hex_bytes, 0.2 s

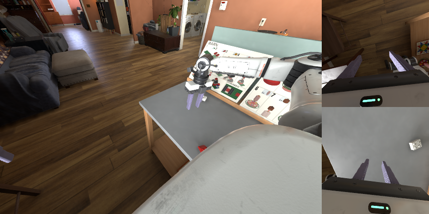R 191 451 483, 0 100 0, 95 0 32, 49. L -520 346 110, 0 100 0, 86 0 51, 106. Base. Head -37 44. Camera 510, 0 69 72, 100 0 0

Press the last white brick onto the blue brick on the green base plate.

8E59877E38008006709D18008008008008008002C8800800800800800
